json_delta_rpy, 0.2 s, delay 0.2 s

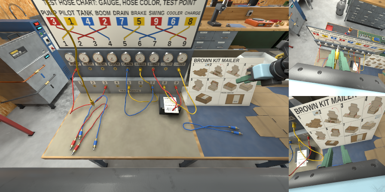R 504 -439 262, 57 0 -82, 0 -100 0, 27. L 541 236 694, 63 1 -77, 1 -100 -1, 14. Base. Head 0 47. Camera 142 0 550, 68 0 -73, 0 -100 0

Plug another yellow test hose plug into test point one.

{"left": {"position": {"x": -18.0, "y": -44.8, "z": -24.9}, "rotation": {"roll": -0.4, "pitch": 4.6, "yaw": 0.1}, "grip": 0.00}}
